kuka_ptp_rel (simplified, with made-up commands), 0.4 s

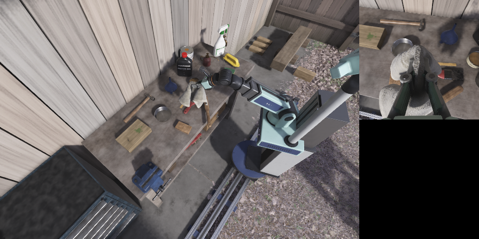R joints -16 122 37 39 -20 -74 -159, 662 104 1305, 78 -11 -61, -14 -99 0, 5. Torso joints 667. Base. Camera 465 902 2174, 20 -50 -84, -95 -31 -4

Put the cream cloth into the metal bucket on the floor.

PTP_REL {A1 -0.18, A2 0.06, A3 -0.2, A4 -0.2, A5 -0.17, A6 -0.07, A7 0.10}
GRIP(0.0)
SET_base({forward -34.4, left -90.9, turn_left -3.21})
